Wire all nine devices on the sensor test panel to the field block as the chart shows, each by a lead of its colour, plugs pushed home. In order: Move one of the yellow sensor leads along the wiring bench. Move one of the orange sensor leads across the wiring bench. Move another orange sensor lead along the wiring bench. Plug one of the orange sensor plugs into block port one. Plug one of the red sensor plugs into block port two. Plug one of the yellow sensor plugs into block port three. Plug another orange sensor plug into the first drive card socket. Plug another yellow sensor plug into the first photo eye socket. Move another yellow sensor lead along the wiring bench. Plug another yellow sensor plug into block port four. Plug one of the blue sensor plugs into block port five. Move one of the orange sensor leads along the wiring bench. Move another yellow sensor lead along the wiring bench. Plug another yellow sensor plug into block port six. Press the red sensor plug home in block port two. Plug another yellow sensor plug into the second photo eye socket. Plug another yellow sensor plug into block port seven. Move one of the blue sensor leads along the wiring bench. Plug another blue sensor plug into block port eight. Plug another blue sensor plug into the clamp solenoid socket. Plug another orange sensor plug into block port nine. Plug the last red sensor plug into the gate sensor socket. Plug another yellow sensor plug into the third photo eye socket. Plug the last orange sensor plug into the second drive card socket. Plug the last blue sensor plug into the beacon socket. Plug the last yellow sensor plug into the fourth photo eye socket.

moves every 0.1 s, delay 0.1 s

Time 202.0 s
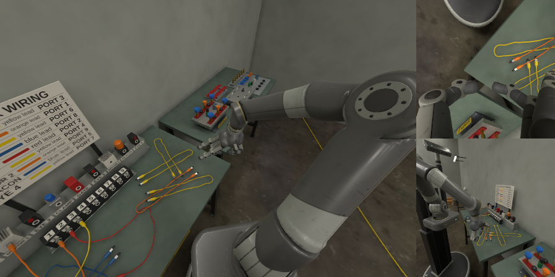C547 R520664376482598503402482487024t500475658i530623659m500523660r470623659e572542304 E492547

B508501581
B509501581
B509501580
B508501579
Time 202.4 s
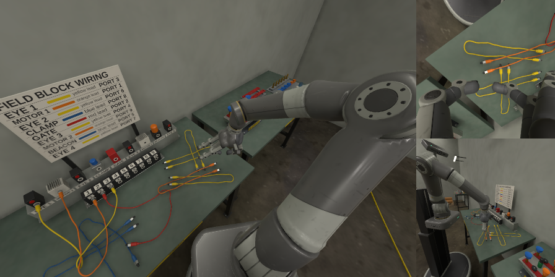C547 R520664376482598503402482487024t500475658i530623659m500523660r470623659e572542304 E492547

B507501576
B507501574
B507501571
B507501567
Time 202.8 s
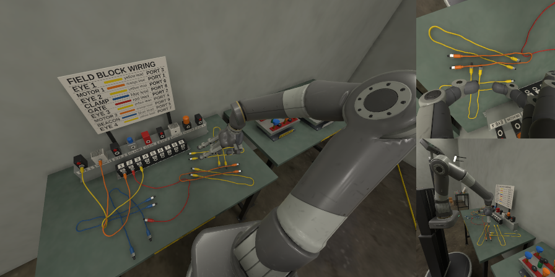C547 R520664376482598503402482487024t500475658i530623659m500523660r470623659e572542304 E492547

B506501562
B506501557
B505501552
R501500500 B505501547
